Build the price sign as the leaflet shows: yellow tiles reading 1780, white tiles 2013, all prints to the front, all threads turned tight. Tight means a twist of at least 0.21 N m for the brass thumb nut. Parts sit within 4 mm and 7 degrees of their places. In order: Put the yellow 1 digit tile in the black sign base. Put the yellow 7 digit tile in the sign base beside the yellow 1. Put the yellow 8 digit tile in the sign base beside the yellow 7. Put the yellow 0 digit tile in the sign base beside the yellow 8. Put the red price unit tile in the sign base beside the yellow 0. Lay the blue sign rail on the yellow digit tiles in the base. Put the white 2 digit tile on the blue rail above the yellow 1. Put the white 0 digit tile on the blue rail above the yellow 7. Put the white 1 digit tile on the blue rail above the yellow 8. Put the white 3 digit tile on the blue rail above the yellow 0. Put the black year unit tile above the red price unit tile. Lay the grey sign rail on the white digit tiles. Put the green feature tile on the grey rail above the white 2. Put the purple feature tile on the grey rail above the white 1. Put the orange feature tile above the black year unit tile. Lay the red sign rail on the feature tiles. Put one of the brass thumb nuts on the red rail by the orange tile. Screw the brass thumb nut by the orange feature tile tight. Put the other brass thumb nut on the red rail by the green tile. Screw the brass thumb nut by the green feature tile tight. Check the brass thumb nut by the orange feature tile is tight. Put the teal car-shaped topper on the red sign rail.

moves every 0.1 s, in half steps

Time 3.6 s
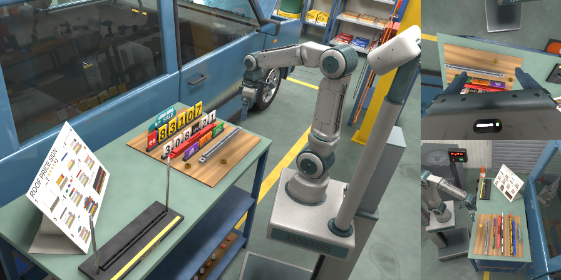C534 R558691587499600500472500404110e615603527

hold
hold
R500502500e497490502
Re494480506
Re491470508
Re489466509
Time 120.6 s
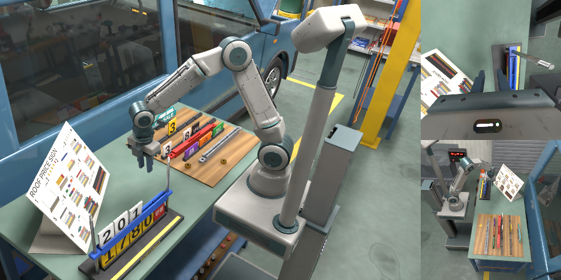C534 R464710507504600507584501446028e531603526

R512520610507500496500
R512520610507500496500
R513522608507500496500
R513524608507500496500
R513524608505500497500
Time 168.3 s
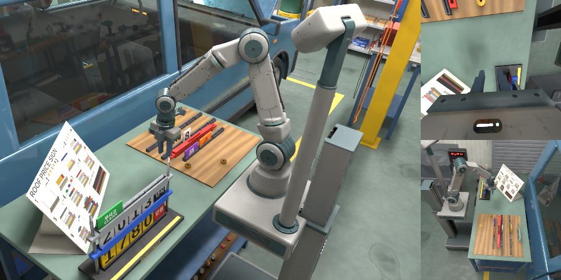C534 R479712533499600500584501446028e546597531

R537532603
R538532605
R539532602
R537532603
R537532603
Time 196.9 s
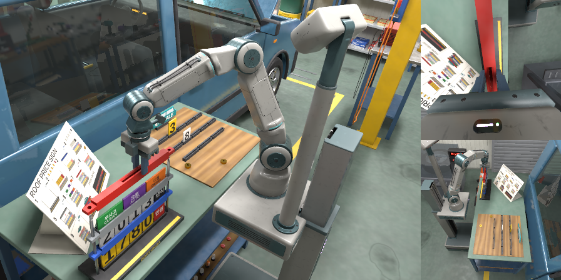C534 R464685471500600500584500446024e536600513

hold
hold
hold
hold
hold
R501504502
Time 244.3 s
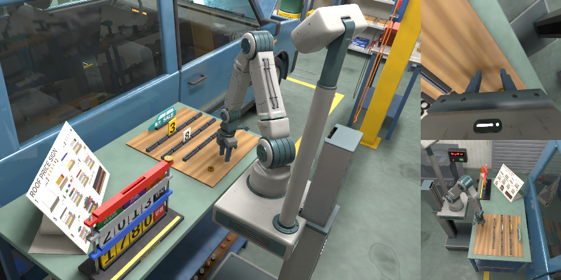C534 R541752587500600500544500410043e554609566

R485476486500502500500
R471472468
R456478454500504500500
R450496448500506500500
R454512450
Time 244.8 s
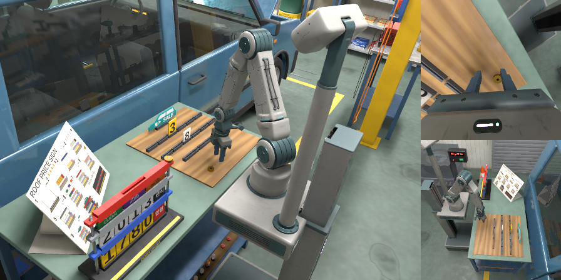C534 R533748578500600501542501409043e550605557

R468524468
R483526482500502500500
R494518494
hold
hold
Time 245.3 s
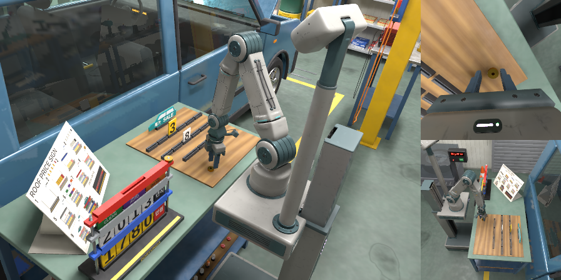C534 R528752573500600501540501408043e542608557

hold
R492508493
R485516486
R488518486
R494514494
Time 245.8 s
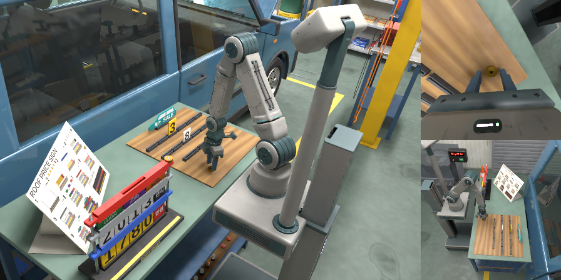C534 R526755571500600501540501408043e539610558

R500514500
R500516500
R500512500
R500506500500500500460
R500502500500500500460
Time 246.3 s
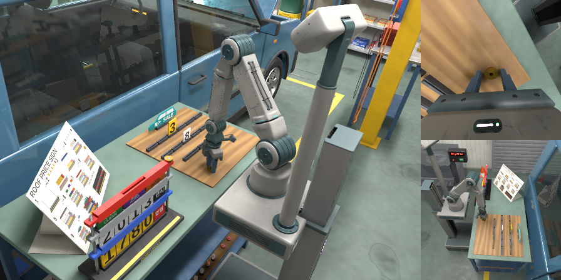C534 R526758571500600501540501408031e537613560

R500500500500500500469
hold
R500496500
R499480498
R493458492
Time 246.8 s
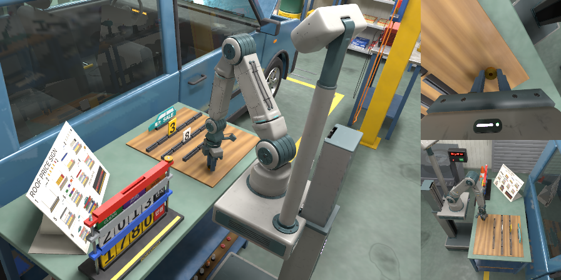C534 R526755571500600501540501408027e538612559

R480438477500496500500
R464426461500490500500
R448426444500478500500
R440432435500466500500
R436438431498458501500
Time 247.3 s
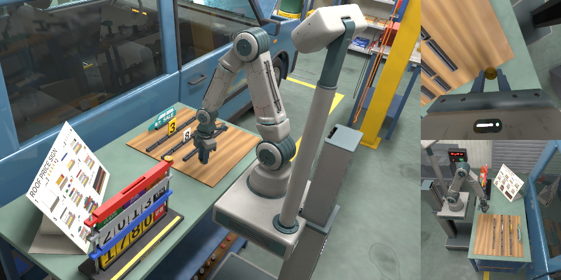C534 R514737558500600501556501417027e545600540

R433442430498452501500
R430446429500448500500
R431448426500446500500
R431448426498444501500
R432448428498440501500
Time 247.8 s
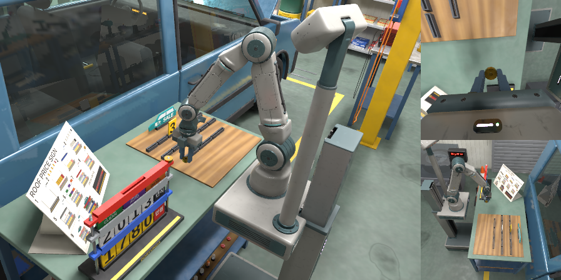C534 R496723540499600500588501453027e550596529

R431448426500436500500
R430450425500434500500
R432452424500434500500
R433452425498432501500e479506487
R433454423498430501500
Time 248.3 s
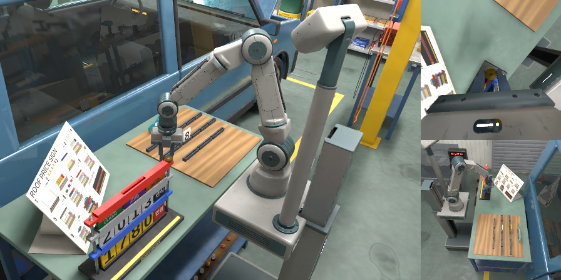C534 R478710520499600500599501512027e547596525

R436454419500430500500
R438456415500430500500
R442458413500428500500
R446460409500428500500
R450460407498430501500
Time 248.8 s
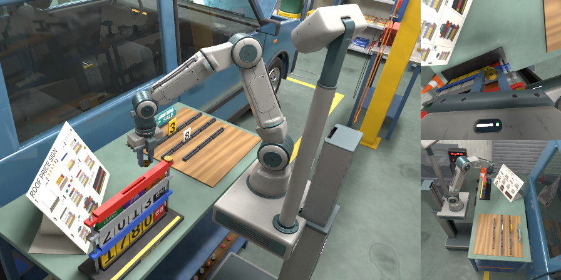C534 R463699497500600501572500569027e538600523

R451460406498430501500
R453462405500432500500
R455462404500434500500
R457464403498436501500
R460466401498438501500
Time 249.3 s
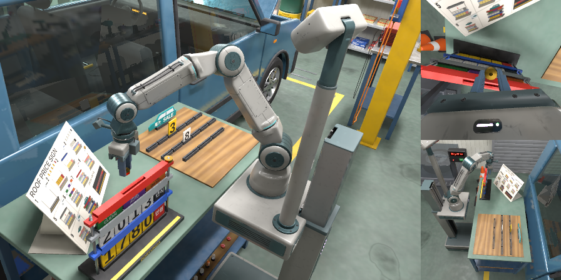C534 R451689473499600500520500598027e524607519

R462468400500442500500
R464472396500446500500
R465476393500448500500
R468480394498450501500
R470486393498456501500
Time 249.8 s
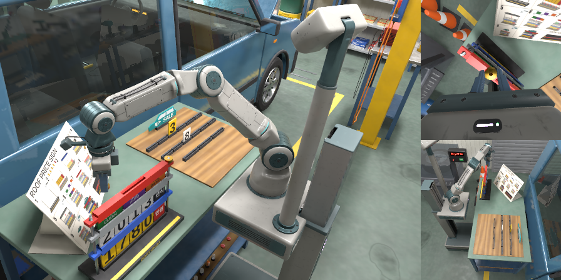C534 R441682445500600500472500596027e509620505

R473498398500470500500
R476512408500482500500
R482526436
R490530466499498503500
R497518490
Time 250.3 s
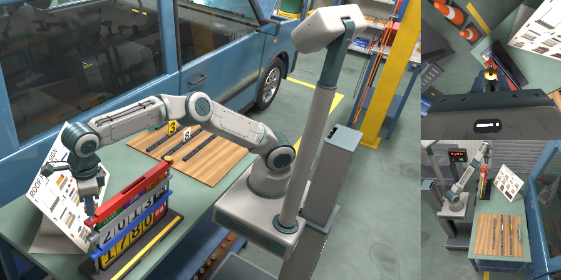C534 R437687428500600500461500592027e502635487

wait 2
R500498500
hold
R500500500
R500504500
R500508500
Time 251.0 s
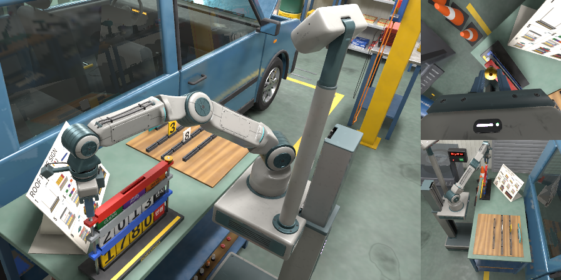C534 R437687428499600500461500592027e502635487

R500512500
R500512500
R500512500
R500512500
R500514500
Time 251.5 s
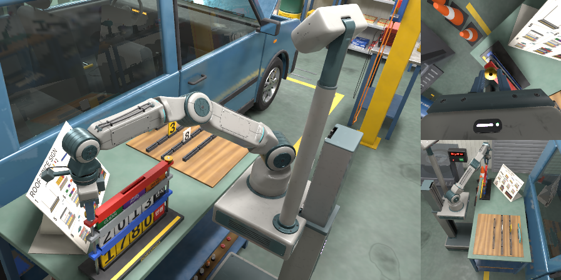C534 R436691428499600500461500592027e501636488

R500510500
R500510500
R500510500
hold
R500500500
hold
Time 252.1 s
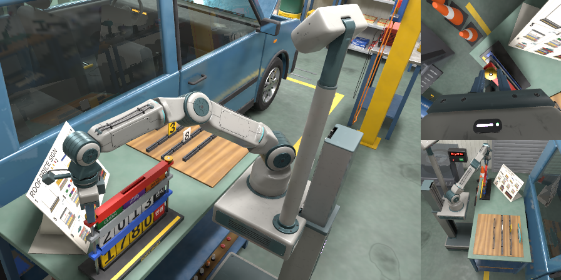C534 R437693428499600500461500592027e501636488

hold
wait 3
R499500498500546500500
R499502498500592500500
R499502498500614500500
R499502498500616500500
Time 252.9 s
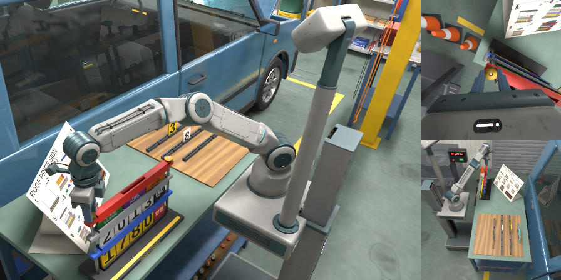C534 R437693428500600500512500599027e502635486

R500502500500616500500
R500502500500616500500
R500502500500616500500
R500502500500616500500
R500502500500616500500
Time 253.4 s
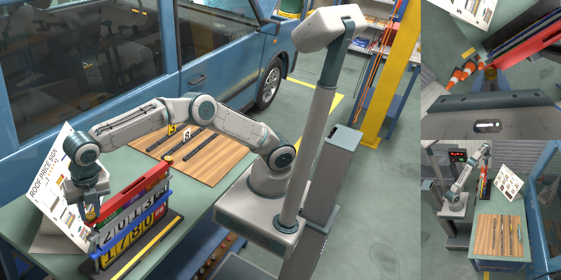C534 R437693428500600500591501541027e505632483

R500502500500616500500
R500502500500616500500
R500502500500616500500
R500502500501614502500
R500502500501614502500
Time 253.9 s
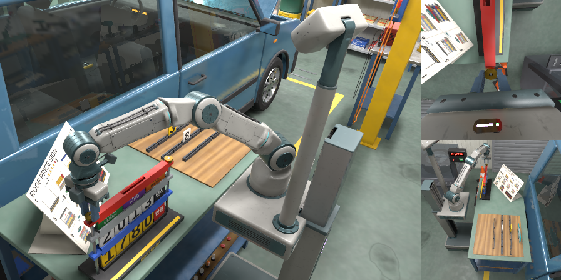C534 R437693428500600499582500442027e508631480

R500502500500616500500
R500502500500616500500
R500502500500616500500
R500502500500616500500
R500502500500616500500
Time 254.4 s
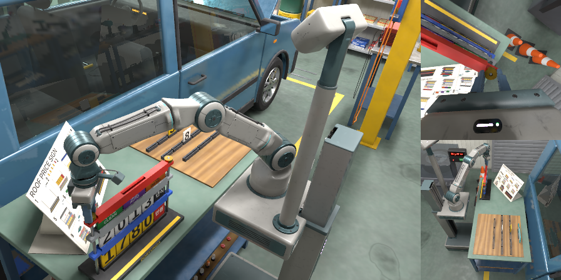C534 R437693428499600499492499400027e510630476

R500502500500616500500
R500502500500616500500
R501502502500616500500
R501502502500616500500
R501502502500616500500
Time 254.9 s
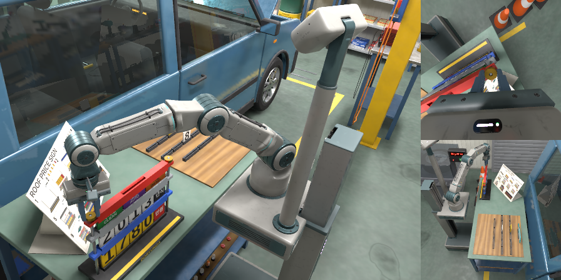C534 R437693428499600499410499457027e513630472

R501502502500614500500
R501502502502614499500
R501502502502616499500
R501502502500608500500
R501502502500570500500
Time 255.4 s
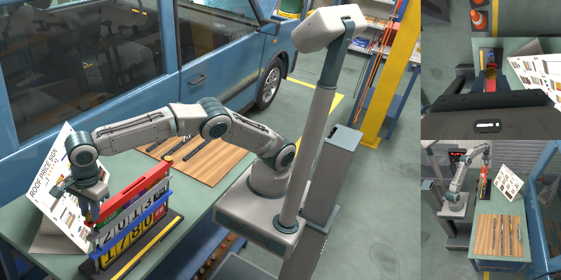C534 R437693428500600499415500553027e515630468

hold
hold
R501502502502500499500
hold
hold
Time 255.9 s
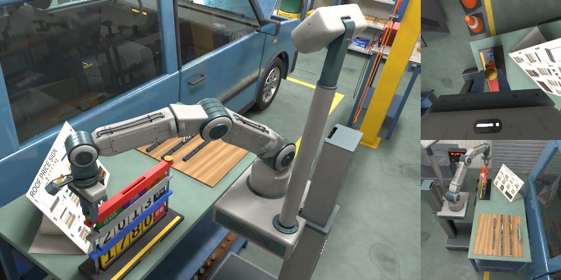C534 R437693428500600500423500564027e515631468

R501502502500500500510
hold
R500500500500492500500
R500498500500456500500
R500500500500416500500
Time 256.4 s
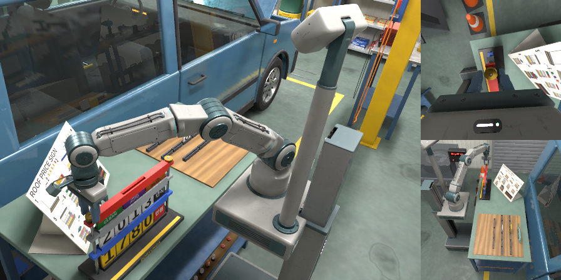C534 R437693428500600500416500554037e515631468

R501500502500394500500
R501498502500390500500
R500498500500390500500
R500498500500390500500
R500498500500392500500
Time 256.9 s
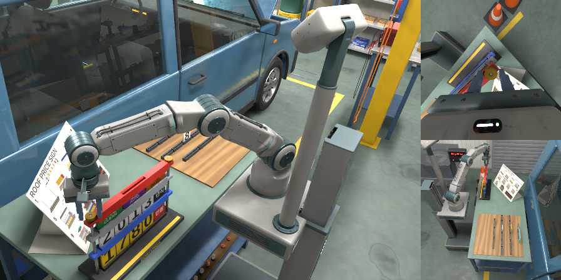C534 R437693428499600500408499461037e513630472

R500498500500392500500
R500500500500390500500
R500500500500390500500
R501498502500390500500
R501498502500390500500
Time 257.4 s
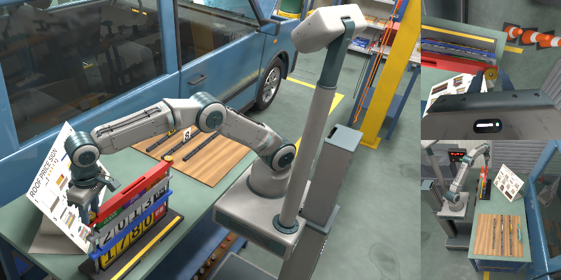C534 R437693428499600500481499402037e511630476

R500498500502392499500
R500500500502392499500
R500500500499390498500
R501500502499390498500
R501500502500390500500
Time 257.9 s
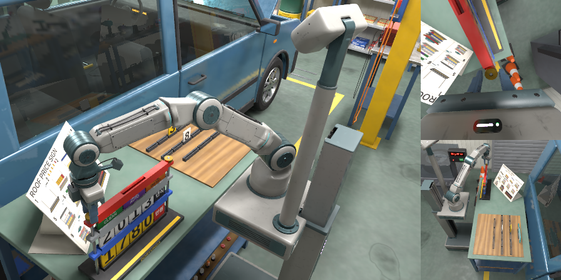C534 R437693428500600499571500429037e508631479

R500500500500390500500
R500500500500392500500
R500500500500392500500
R500500500500390500500
R502498499500390500500
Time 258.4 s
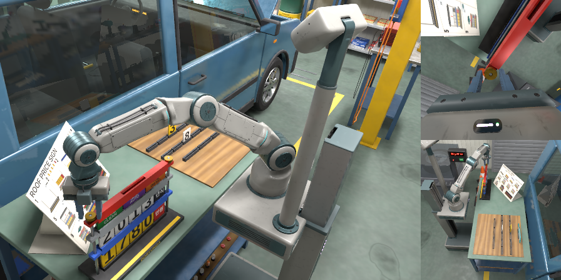C534 R437693428500600500598501520037e506632483

R501498502500390500500
R501500502500390500500
R500500500500392500500
R500500500500392500500
R500498500500390500500
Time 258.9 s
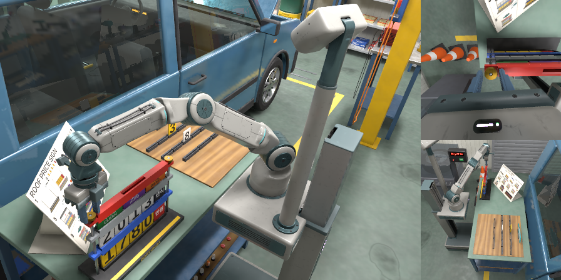C534 R437693428500600500547500588037e503634486

R501498502500398500500
R500500500500434500500
R500500500500474500500
hold
R501498502500500500463
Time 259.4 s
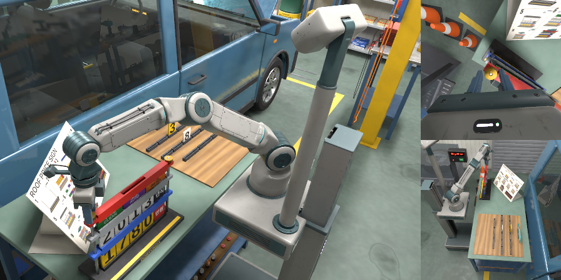C534 R436693428499600500490500599037e502635487

R501500502
hold
hold
hold
hold
R500500500500544500500
